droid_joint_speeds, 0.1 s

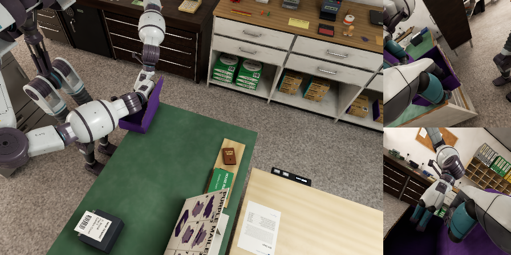R joints 71 45 -87 109 112 -28 -53, 529 60 948, -1 43 -90, 5 90 43, 0, tips 30 55 100, 26 60 154, 8 54 93. L joints 72 55 -93 119 78 -45 -28, 453 98 865, -2 6 -100, -5 100 6, 8, tips 22 -49 152, 30 -78 154, 6 -78 154. Torso joints 553. Base. Camera 1019 -703 1879, -19 56 -81, 93 36 3

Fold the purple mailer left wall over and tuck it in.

[-0.03, -0.12, -0.05, -0.06, -0.10, 0.08, 0.06, 1.00, 0.000, 0.000, 0.000, 0.000, 0.000, 0.000, 0.000, 0.000, 0.000, 0.01, -0.01, 0.00, 0.01, -0.03, -0.01, 0.03, 0.95, 0.000, 0.000, 0.000, 0.000, 0.000, 0.000, 0.000, 0.000, 0.000, -0.001, 0.000, 0.000, 0.00]
